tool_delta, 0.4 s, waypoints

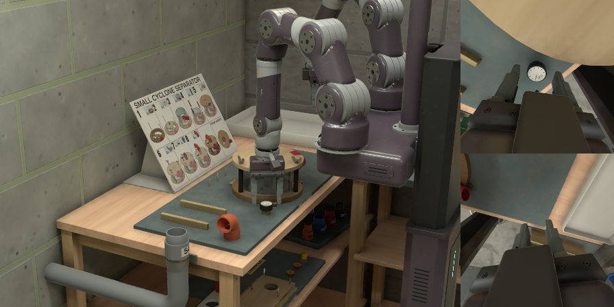R 283 659 2353, 0 100 1, -1 -1 100, 30. L 102 818 1909, 0 100 0, 100 0 3, 60. Base. Camera 876, 0 34 94, 100 0 0

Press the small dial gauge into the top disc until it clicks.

R500500500 L500500516500500500501 B500500500
